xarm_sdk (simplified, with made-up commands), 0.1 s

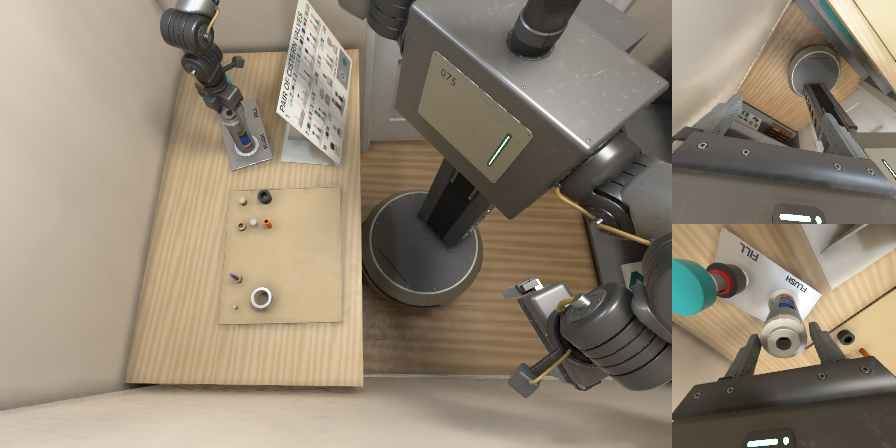R 407 -535 182, 0 0 -100, -40 92 0, 67. L 304 317 471, -11 0 -99, -23 -97 3, 110. Base. Camera 530 178 1045, -17 -29 -94, -79 62 -5
right.set_servo_cartesian([406.7, -535.4, 181.7, -179.8, 0.0, -156.7])
right.set_gripper_position(521)
left.set_servo_cartesian([304.1, 316.9, 470.8, 178.3, 6.0, -13.6])
left.set_gripper_position(850)
base.move(0.0, 0.0, 0.0)

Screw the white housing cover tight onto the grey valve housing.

right.set_servo_cartesian([406.8, -535.5, 181.5, -179.9, 0.0, -154.7])
right.set_gripper_position(359)
left.set_servo_cartesian([304.2, 316.9, 470.9, 178.3, 5.9, -13.6])
